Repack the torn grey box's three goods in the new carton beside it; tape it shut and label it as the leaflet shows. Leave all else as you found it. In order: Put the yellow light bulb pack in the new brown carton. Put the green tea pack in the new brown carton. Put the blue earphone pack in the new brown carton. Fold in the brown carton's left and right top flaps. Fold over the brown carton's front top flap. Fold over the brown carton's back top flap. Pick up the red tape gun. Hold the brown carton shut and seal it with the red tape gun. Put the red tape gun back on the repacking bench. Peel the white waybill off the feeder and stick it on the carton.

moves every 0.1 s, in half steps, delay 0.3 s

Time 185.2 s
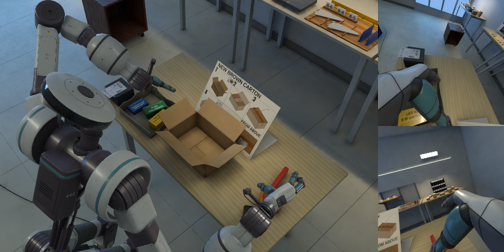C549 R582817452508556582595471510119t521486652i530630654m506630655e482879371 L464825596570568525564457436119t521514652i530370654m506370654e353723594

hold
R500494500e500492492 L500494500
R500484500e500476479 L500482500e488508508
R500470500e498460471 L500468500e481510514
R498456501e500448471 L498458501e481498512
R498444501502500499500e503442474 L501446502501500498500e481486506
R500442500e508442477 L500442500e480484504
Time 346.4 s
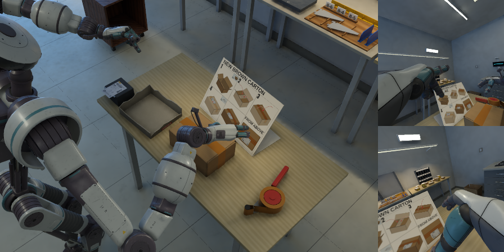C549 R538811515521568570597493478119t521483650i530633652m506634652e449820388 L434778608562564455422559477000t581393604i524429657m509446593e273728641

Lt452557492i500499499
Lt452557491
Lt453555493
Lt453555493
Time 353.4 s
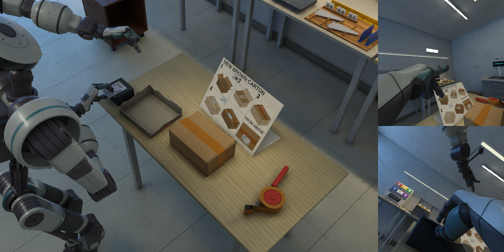C549 R388852618567547558535412531010t522542653i529571655m506572654e398857476 L434778608562564455422559477000t581393604i524429656m509446593e273728641

Rt500504499i500498499m500500499 Lt455554491
Rt501509498i500496498m500500499 Lt460552486i499500499
Rt501513497i500494497m500500499 Lt460552486
Rm500498499 Lt456554491i499500499
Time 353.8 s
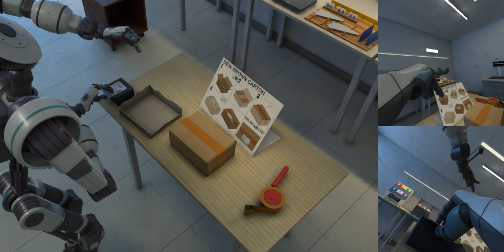C549 R388852618567547558535412531005t521541654i529566655m506566655e398857476 L434778608562564455422559477000t575396611i524428657m509446593e273728641

Ri500493497 Lt453556492
Rt501511497 Lt454555493
Lt454555493
Lt454555493
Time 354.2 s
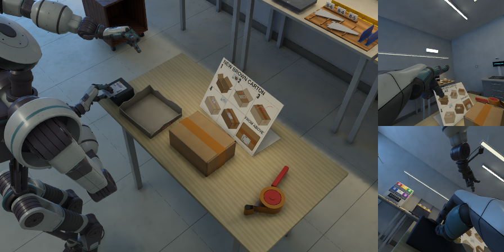C549 R388853618567547558535412531002t521544653i530565654m506566653e398857476 L434778608562564455422559477000t581393604i524429656m509446593e273728641

Lt452557492
R501494502 Lt452557491i499499499
R501482502 Lt453555493
R501468502 Lt452557492i500499500
R500456500t501514496i500498500 Lt453555493
R498448499i500501501 Lt452557492
R504446501t501511497i500499500 Lt451557491
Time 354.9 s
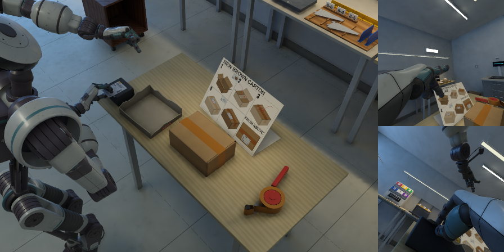C549 R388851618567547558535412531003t521540654i530561653m506566653e398857476 L434778608562564455422559477000t581393604i524429656m509446593e273729641

R505438503i500496499m500498500e510496514 Lt453556492
R505440503t500504499i500495498m500498500 Lt453555492
R506442505e512494519 Lt453555493
R504450505e529488527 Lt453555493
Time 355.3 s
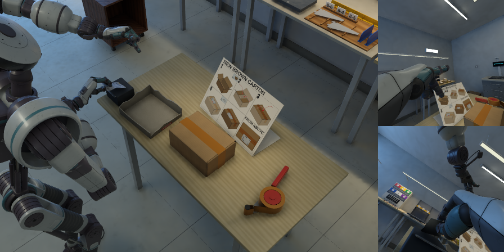C549 R389839618567547558535412531000t522548652i530563654m506566653e398856477 L434777608562564455422559477000t581393604i524429657m509446593e273728641

R503462503e537486527 Lt451557492
R502482499e523492514 Lt451557491
Lt455554491
Lt460552486i499500499
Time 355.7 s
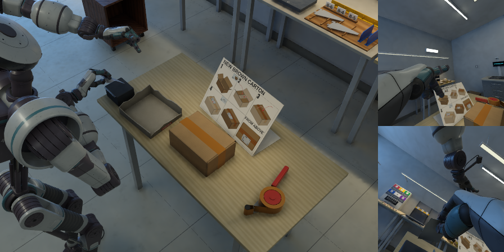C549 R390827619567547558535412531000t521547653i530562654m506566654e401855482 L434778608562564455422559477000t581393604i524429657m509446593e273729641

Lt460552486
Lt456554491i499500499
R500500500500498500500 Lt453556492
R514490490500494500500 Lt454555493
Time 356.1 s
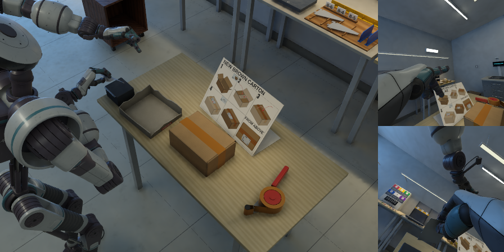C549 R390826619567547558535412531000t521547653i530562654m506566654e404854484 L434778608562564455422559477000t581393604i524429657m509446593e273729641

R532478474500490500500 Lt454555493
R552464458502484499500e574494447 Lt454555493
R565454446502478499500e598486430 Lt452557492
R574448439502476499500e612478420 Lt452557491i499499499
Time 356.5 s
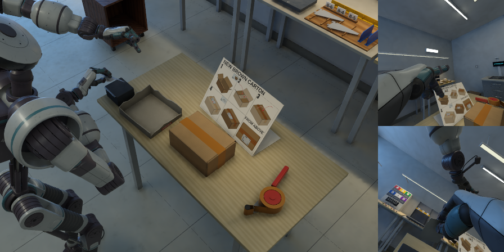C549 R392825617565547559534412532000t521547653i530562654m506566654e406854483 L434778608562564455422559477000t581393604i524429657m509446593e273729641

R576446438502476499500e615468415 Lt453555493
R576448438502474499500t501505498i499495498e618456410 Lt452557492i500499500
R578450438502474499500t501506498m500497498e620444403 Lt453555493
R579458435500472500500e619430393 Lt452557492
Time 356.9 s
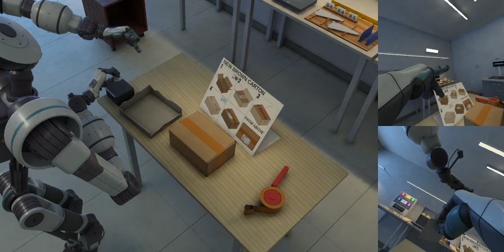C549 R407813605553546571528411537000t521547653i530562654m506566654e431849464 L434778608562564455422559477000t581393604i524429657m509446593e273729641

R583462434502470499500t501504499i500496499m500498499e613414380 L501500498t451557491
R584470432502468501500t501505499e582418360 L513504486503504503500t453556492
R586478431502468501500t501507499i500494498e541432347 L526510467506508505500t453555492
R588486431502466499500t501508498e529424348 L545514447510512507500t453555493
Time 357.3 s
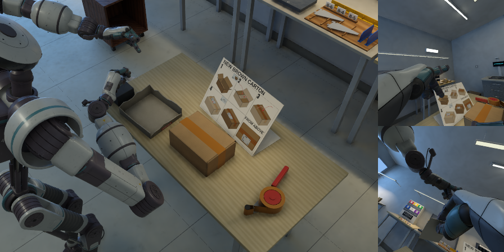C549 R422805593539546580521411541000t521546653i530562654m506565653e451839448 L434778608562564455422559477000t581393604i524429657m509446593e273729641

R591492432502464499500i499494497 L555520432514516511500t453555493
R586496438502466499500t501509497i499493497m501496498 L559520429513516509500t451557492
R579502444502468499500 L553520432510514505500t451557491
R570504448502470499500 L546524437507512504500t455554491
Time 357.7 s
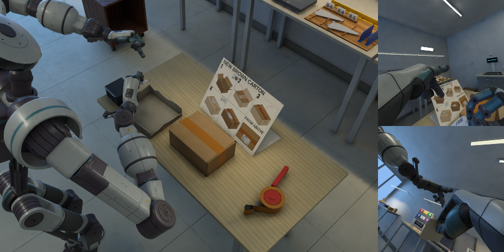C549 R439800578518545587510411544000t521546653i530561654m506565653e464822416 L441780600556569454419556486000t581393604i524429657m509446593e281727643

R568506449500472500500 L542520438504510501500t460552486i499500499
R570508448500474500500e440544480 L540522438504508499500t460552486e552586508
R578510444502472499500e463530494 L544528435502506499500t456554491i499500499e555594503
R585512440502468499500e483520505 L552534427501506498500t453556492e566602498
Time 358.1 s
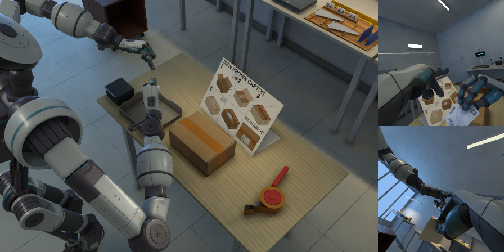C549 R457800565495544589498410544000t521546653i529561654m506565653e456818394 L453786583547575454415553500000t580393605i524428657m509446593e302734647

R589520439502468501500 L553540424499504496500t454555493e566616489
R585522442501470502500 L550542427498502494500t454555493
R578526446500472500500 L545546433496500495500t454555493
R576530447500474500500 L542550438494496493500t452557492
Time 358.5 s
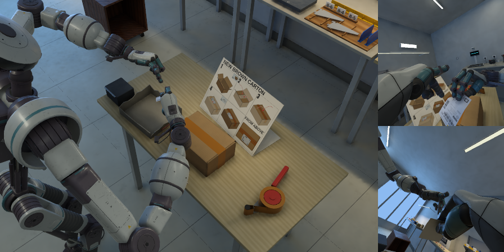C549 R471802553477544587489410542000t521546653i529561654m506565653e451821392 L462792569545576453416553504000t581393604i524429656m509446593e312749647

R575534449500474500500 L543556442494494493500t452557491i499499499
R573536450500474500500e534492538 L543562448492490494500t453555493
R573538452500476500500 L542566452490486495500t452557492i500499500
R572542452500476500500 L539576462488484495500t453555493
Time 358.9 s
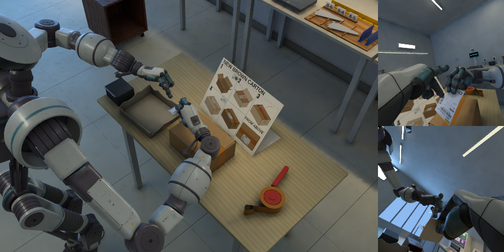C549 R488807540460543581482410539000t521546653i529561654m506565653e455820396 L472802555548573451417556502000t581393604i524429656m509446593e325775642

R570538455500476500500 L535578471488482495500t452557492
R556532465500480500500 L526566482489482497500t451557491
R539522478499486498500 L518548489493486498500t453556492e493578440
R518512491 L509524495t453555492e497536470
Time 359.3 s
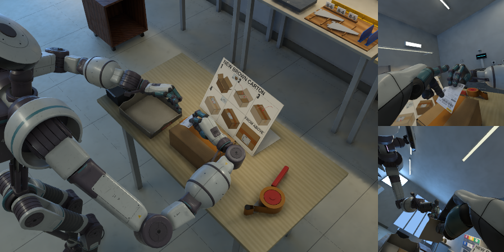C549 R503815527446542573475409534000t521546653i529561654m506565653e462818404 L482816546555567451419558490000t581393604i524429657m509446593e331805627

L501508496499498498500t453555493e499514488
Rt501507498m500497499 Lt453555493e497504497
Rt501505499i500494498m500498500 Lt451557492
Lt451557491
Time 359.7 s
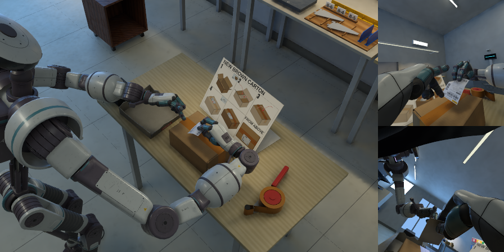C549 R510819522440542568472409531000t521546653i529561654m506565653e468815411 L486824544560565452421559481000t581393604i524429657m509446593e330821615

Rm500498499 Lt455554491
R501502502t501507498 Lt460552486i499500499
L502500499t460552486
R501500502 Lt456554491i499500499
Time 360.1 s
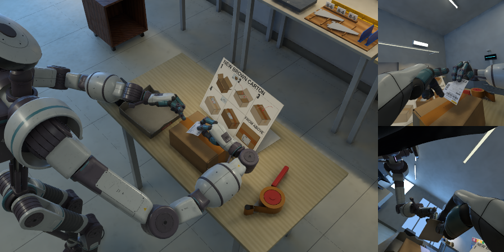C549 R510819523440542568472409532000t521546653i530561654m506565654e468815411 L485824544560564452421559481000t575396611i524428657m509446593e330822614

Lt453556492
Lt454555493
Lt454555493
R496510499 Lt454555493
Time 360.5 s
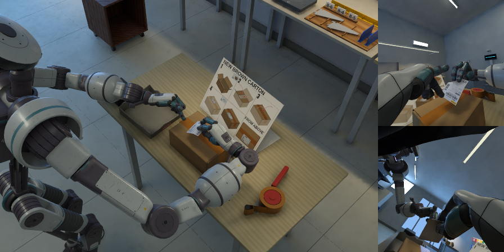C549 R510819523440542568472409532000t522546653i530561654m506565653e468815411 L486824544560564452421559481000t581393604i524429656m509446593e330822614

R489526497 Lt452557492
R486540494 Lt452557491
R487544491497500497500 Lt453555493i500499499
R491538492494500495500 Lt452557492
R498528492492500494500 Lt453555493
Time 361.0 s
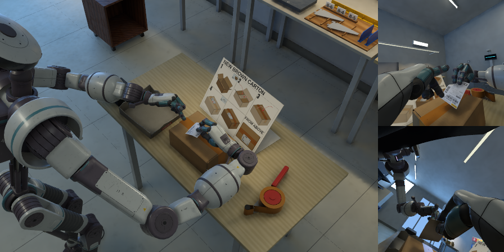C549 R508823522440542568472409532000t522546653i530561654m506565653e467816411 L486824544560564452421559481000t581393604i524429656m509446593e330822614

R503522495490500493500 Lt452557492
R505518496491500492500 Lt451557491
R503518495491500492500 Lt453556492
R503516495491500492500 Lt453555492
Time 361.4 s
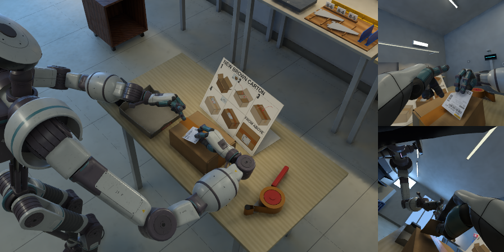C549 R507830521442547566469412536000t522546653i530561654m506565653e466817409 L486824544560564452421559481000t581393604i524429656m509446593e330822614

R505514494491500492500 Lt453555493
R505514496491500492500 Lt453555493
R503512497 Lt451557492
R500506500498500499500 Lt451557491
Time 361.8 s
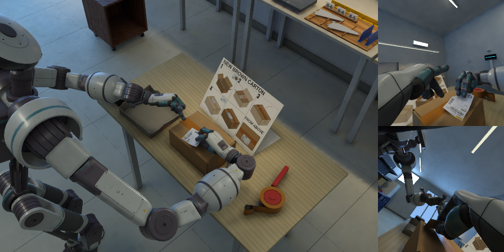C549 R508834520445555563464416541000t522546653i530561654m506565653e467815408 L486824544560564452421559481000t581393604i524429656m509446593e330822614

Lt455554491
Lt460552486
Lt460552487i499500499
Lt456554491
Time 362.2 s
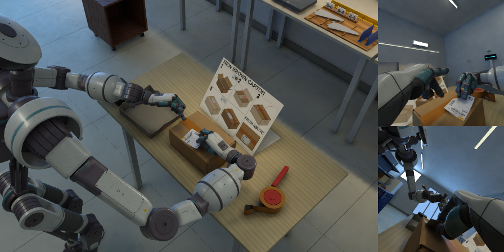C549 R508837519446558561461419544000t522546653i530561654m506565653e468814407 L486824544560564452421559481000t576395610i524429657m509446593e330822614

Lt453556492
R499498498 Lt454555493
Lt454555493
Lt454555493
Lt452557492
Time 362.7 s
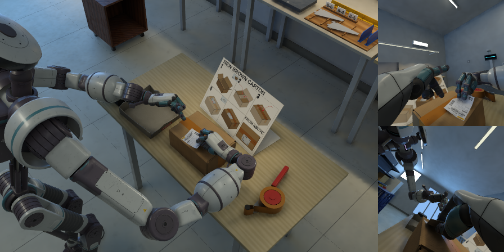C549 R508837519446558561461419544000t522546653i530561654m506565653e468814407 L486824544560564452421559481000t581393604i524429656m509446593e330822614

Lt452557491
Lt453555493i499499500
R498496501500504500500 Lt452557492
R496494499500508500500 L501502498t453555493i500499500
R495496497500510500500e483506478 L511510488t452557492
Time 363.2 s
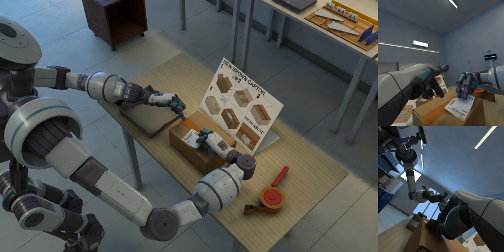C549 R508836519446558561461419544000t522546653i530561654m506565653e468813407 L486824544560564452421559481000t581393604i524429656m509446593e330822614

R495500497500510500500 L524520476t451557491
R496504499500510500500 L534528467t453556492
R498506501500508500500 L536530465t453555492
R498504501 L536532465t453555493
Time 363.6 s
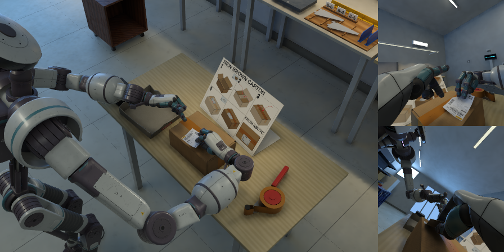C549 R508836519450559564464419546000t522546653i530561654m506565653e466814404 L487825542560564452421559481000t581393604i524429657m509446593e331823613

R498500501500502500500 L533534470500498500500t453555493
L521534479t451557492
L509532489t451557491
L503530497t455554491i500499499
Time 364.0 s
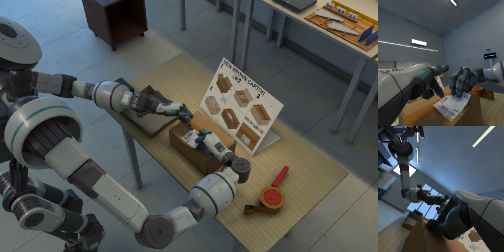C549 R507837519453559566466419548000t522546653i530561654m506565653e464814401 L495832535560564452421559481000t581393604i524429657m509446593e338828606

L500526500t460552486i499500499
L498514501t460552486
Lt456554491i499502499
Lt453556492i499503498
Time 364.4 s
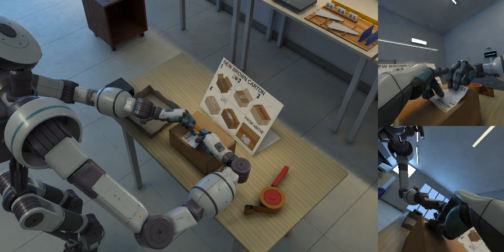C549 R507836519453559566466419548000t521546653i530561654m506564653e464814400 L497839532560564452422559480000t578394607i524428657m509446593e340833600

Lt455555493i500505499
L500504500t454555493i500506499
Rt501508498 L500508500t454555493i500507498
Rt501509497i499493497 L500510500t452557492i501510497
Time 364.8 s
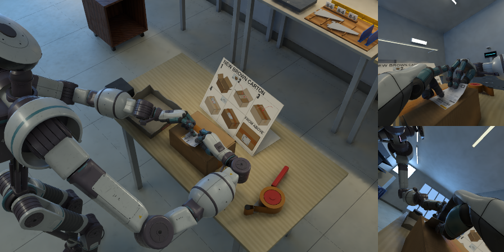C549 R507836519453559566466419548000t521545653i530561654m506564653e464814400 L497840532560564452422559480000t581393604i524429657m509446593e339833599

L500510500t452557491i501511497
Lt454555493i502513496
Ri500492497 Lt452557492i502514496
Rt502510497 Lt454555493i502515496
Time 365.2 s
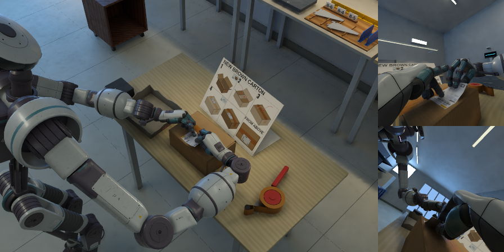C549 R507836519453559566466419548000t521545653i529561654m506563653e464814400 L497840532561564452422559480000t581393604i524429657m509446593e339834599

Rt501507498i500494497 Lt452557492i503516495
Rt500503499i500498499 Lt452557492i503517495
Rt499500500i499500500m500501500 Lt453556492i503516494
Rt500499500i499501500 Lt453556493i503517494
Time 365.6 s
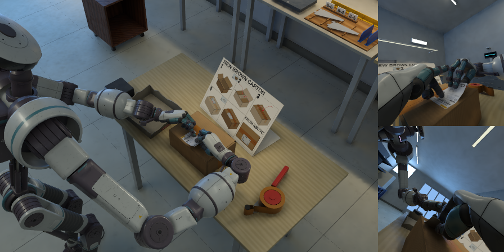C549 R507836519453559566466419548000t522545653i530561654m506563653e464814400 L497840532561564452422560480000t581393604i524431656m509446593e339834598

Rt500499500m500502500 Lt453555493i503517494
Rt500498500i500501500m500502500 Lt453555493i503519493
Rt500496500i500503500m500504500 Lt452557492i502520492
Rt500493500i500510501m500508501 Lt452557491i501520492
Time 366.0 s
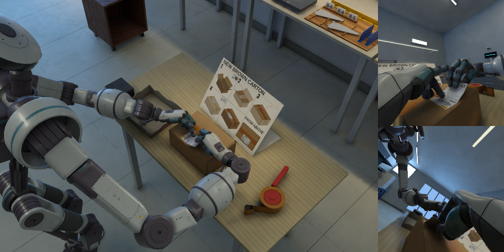C549 R507836519453559566466419548000t521544653i529563654m506564653e464814400 L497840533561564452422560480000t581393604i526433656m509446593e339834598

Rt500492499i501513501m500509501 Lt454555493
R502500499t500494499i501510500m500507501 Lt455555493
Rt500495500i501505500m500504501 Lt454555492i503517493
Rt500495500 Lt452557492i502516494
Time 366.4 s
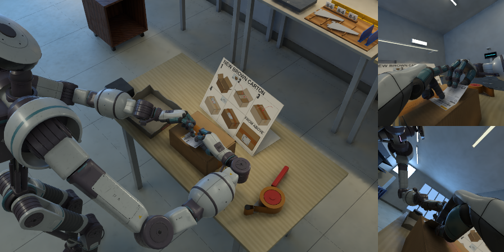C549 R507836519453559566466419548010t521539653i529569654m506570653e464814400 L498839532561563452422560480000t581393604i525435655m509446593e339834598

Lt452557492
R503500497t500496501 Lt454555493i502515495
R503498497 Lt454555493i502513495
R503494497 L501514502t453556492i502512495
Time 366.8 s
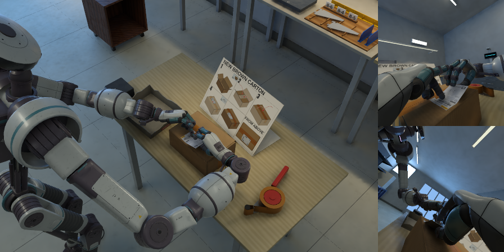C549 R507836519453559566466419548018t521537652i530576655m506575654e464814401 L497839532561563452422560480000t581393604i525436655m509446593e339834598

R502490499 Lt451557492i502513495
R502490499t501499501 Lt452557491i503518493
R503490497 Lt453555493i503514495
R503492497t501501500 Lt453556492
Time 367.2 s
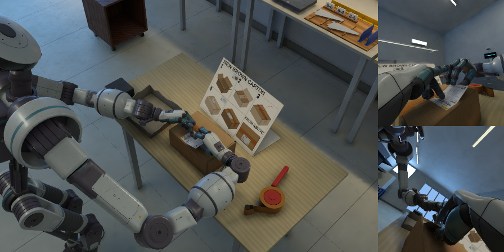C549 R507835519453559566466419548021t521534653i530576655m506576654e464814400 L497839532561563452422560480000t581392604i525436655m509446593e339834598

R505494496t501503500 Lt453555493
R515496485m500501500 Lt453555493i501514495
R525496472t500503499 Lt452557492i500514494
R533496463t500503499 Lt454555493i500514495
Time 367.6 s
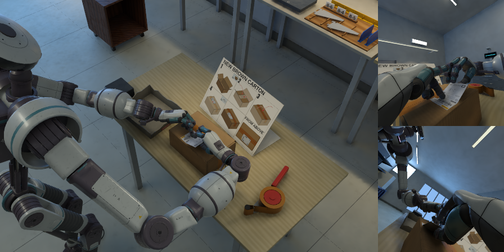C549 R507834519453559566466419548022t521534654i530576655m506576654e464813400 L497840533561563452422560480000t581393603i526436655m509446593e339834599

R531498464500500500500t500503499 Lt454555493i502516494
R532484468 Lt454555492
R532462468t499503500 Lt454555493i502512495
R530438468 Lt452557492
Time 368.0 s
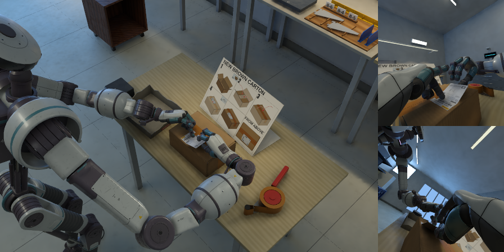C549 R512833513453559566466419548019t522537653i530576655m506576654e465812399 L497839532561563452422560480000t581393603i525436655m509446593e339834599

R525422470 Lt452557492
R524416474e513466482 Lt453555493
R522422477e513470488 Lt454555493
R518440482 Lt453556492
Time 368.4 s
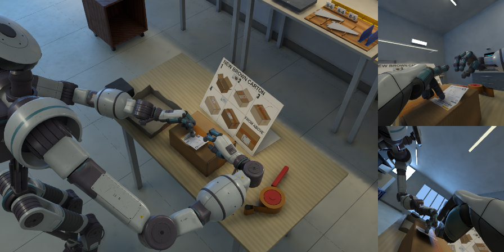C549 R518823506453559566466419548016t521540653i530576655m506576654e468806396 L497839532561563452422560480000t581392604i525436655m509446593e339834599

R513458488 Lt451557492
R507482496 Lt451557492
Lt453555493
R501502502 Lt453555493
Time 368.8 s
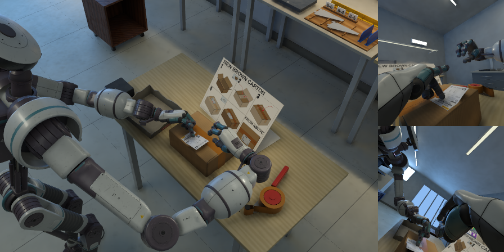C549 R522807501453559566466419548016t521540653i530576655m506576654e470799393 L497839532561563452422560480000t581392603i525436655m509446593e339834598

Lt453556492
Rt500498500i500502500m500502500 L501512502t451557492
Rt500494500i500505500m500505500 L500494500t451557491
Rt500491500i500509500m500508500 L503476497t455555491
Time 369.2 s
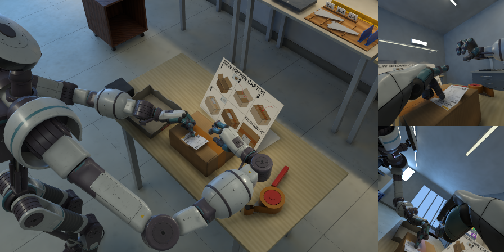C549 R523806501453559566466419548016t521540653i530576655m506576654e471798392 L497839532561563452422560480000t581392604i525436655m509446593e339834598

Rt500489500i500511500m500510500 L517470480t459553486i501511496
Rt500489500i500511500m500511500 L530478466t460552487i498497502
Rt500489500i500511500m500511500 L526502467t456554491i498495502
Rt500488500i500511500m500511500 L515524481t456554493i498495501e514506483
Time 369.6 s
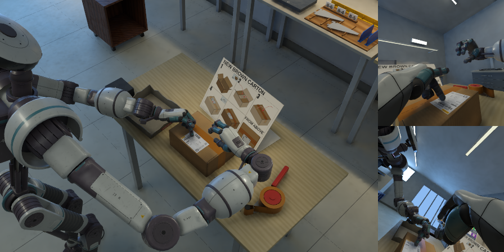C549 R523806501453559566466419548029t521533653i530583655m506583654e471798392 L498836532560564453422559480000t578394607i526442652m509446593e340833599

Rt500488500i500511500m500511500 L506534492t454556492i498499500e501508489
Rt500489500i500511500m500511500 L500528500t453556492i499499500e495510491
L498518501t454555493i498499499e496508493
Lt454555493i500504499e497502497
